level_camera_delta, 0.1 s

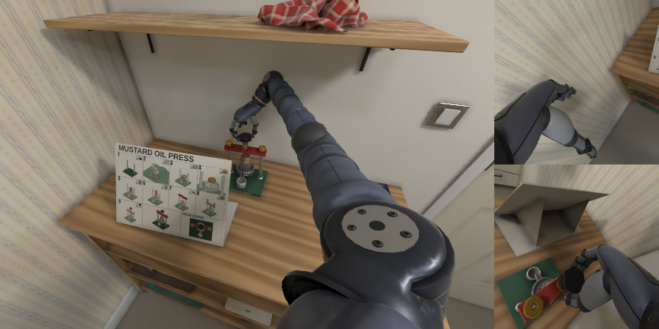R -7 441 678, 0 100 0, -97 0 -24, 44, tips 15 17 124, 24 76 125, 6 76 125, -10 43 56, -22 42 51. L -542 242 75, 0 100 0, 73 0 -68, 96, tips 15 12 123, 21 -106 124, 4 -106 125, -13 -107 122, -28 -104 102. Base. Head -47 41. Camera 670, 0 66 75, 100 0 0

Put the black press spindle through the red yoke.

R501500500500508500485t500517497i499492499m499491497r500499500l501500500 L500500500 B500500500 E501500
